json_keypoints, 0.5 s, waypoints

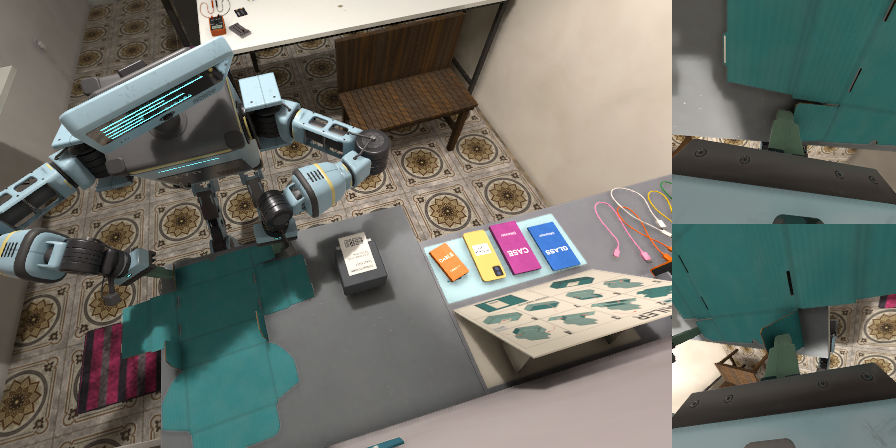R 428 -131 57, -2 43 -90, 3 -90 -43, 0. L 419 170 13, 1 -19 -98, 3 -98 19, 0. Base. Camera 857 265 862, -48 10 -87, 28 96 -4
{"right": {"points": [430.8, -183.0, 165.1, 427.9, -121.9, 61.3, 428.5, -139.9, 52.7]}, "left": {"points": [417.6, 192.1, 130.5, 419.4, 159.8, 14.5, 418.9, 179.4, 10.7]}, "base": [0.0, 0.0, 0.000]}

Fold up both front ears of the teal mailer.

{"right": {"points": [430.2, -158.4, 128.1, 427.5, -97.1, 24.5, 428.1, -115.1, 15.8]}, "left": {"points": [418.3, 194.4, 141.4, 420.3, 150.6, 29.3, 419.8, 169.7, 23.6]}, "base": [0.0, 0.2, 0.000]}
